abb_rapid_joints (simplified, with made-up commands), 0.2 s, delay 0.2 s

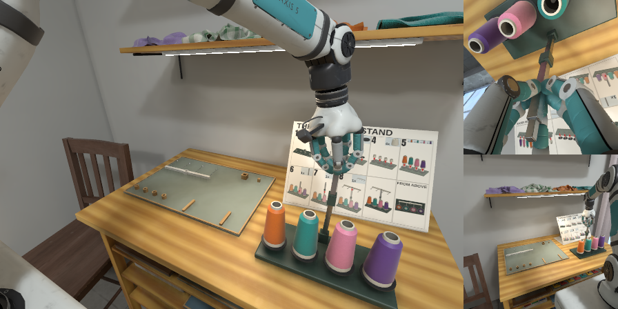R joints 31 29 81 -9 60 -37, 599 -359 251, 8 -21 -97, 98 17 5, 9, tips 0 -12 147, 11 -3 147, 8 10 146, -7 10 146, -12 -4 147. Torso joints 643. Base. Camera 106 -348 490, 80 42 -42, 45 -89 -3
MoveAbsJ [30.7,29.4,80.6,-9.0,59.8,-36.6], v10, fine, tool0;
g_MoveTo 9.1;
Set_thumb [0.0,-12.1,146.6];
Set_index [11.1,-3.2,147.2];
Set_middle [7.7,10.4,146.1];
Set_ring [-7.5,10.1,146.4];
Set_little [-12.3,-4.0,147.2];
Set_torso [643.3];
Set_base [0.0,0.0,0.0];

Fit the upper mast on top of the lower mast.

MoveAbsJ [30.7,29.6,81.0,-9.1,59.1,-36.4], v10, fine, tool0;
g_MoveTo 0.0;
Set_thumb [0.0,-10.1,145.6];
Set_index [9.1,-3.2,146.1];
Set_middle [6.6,9.3,145.0];
Set_ring [-7.5,8.0,145.3];
Set_little [-9.4,-3.0,146.2];
Set_base [0.2,-0.1,0.0];
